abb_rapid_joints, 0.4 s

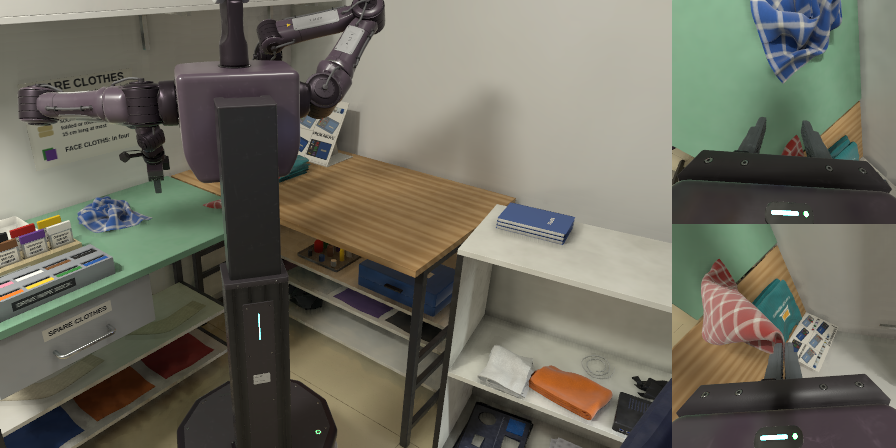R joints 145 40 -113 135 -73 -10 93, 479 -134 1249, 74 0 -67, 67 0 74, 3. L joints 82 65 -103 123 -55 -37 48, 462 231 962, 47 0 -88, 88 0 47, 50. Torso joints 819. Base. Camera -1375 163 1661, 86 -26 -43, -28 -96 2
T_ROB_R: MoveAbsJ [144.6,40.2,-113.5,135.5,-72.9,-10.1,92.6], vmax, fine, tool0;
T_ROB_R: g_MoveTo 2.9;
T_ROB_L: MoveAbsJ [81.9,65.1,-103.4,123.3,-55.5,-36.7,48.5], vmax, fine, tool0;
T_ROB_L: g_MoveTo 50.0;
Set_torso [819.5];
Set_base [0.0,0.0,0.0];

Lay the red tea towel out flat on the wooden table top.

T_ROB_R: MoveAbsJ [144.4,40.0,-113.6,135.2,-72.8,-10.2,92.4], vmax, fine, tool0;
T_ROB_R: g_MoveTo 5.4;
T_ROB_L: MoveAbsJ [81.9,65.0,-103.4,123.0,-55.3,-36.5,48.3], vmax, fine, tool0;
Set_base [-27.7,20.6,-7.4];
